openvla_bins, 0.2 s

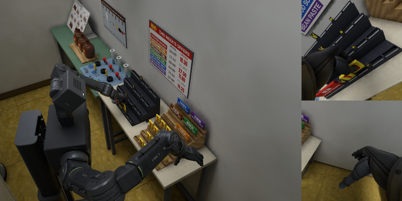R 152 253 1121, -1 74 67, 98 -12 14, 81, tips 13 -10 103, 18 89 104, 3 90 105, -11 90 102, -24 88 86. L -184 34 1851, 2 73 68, -84 38 -38, 0, tips 13 -31 105, 14 -49 106, 6 -37 59, -8 -34 52, -18 -33 47. Base. Camera 1344, 0 -74 -67

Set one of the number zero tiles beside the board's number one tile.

128 128 128 128 128 128 255 128 128 128 128 128 128 128 128 128 128 128 128 128 128 128 128 131 130 128 128 128 0 128 128 128 128 128 128 128 128 128 128 128 128 128 128 128 128 128 128
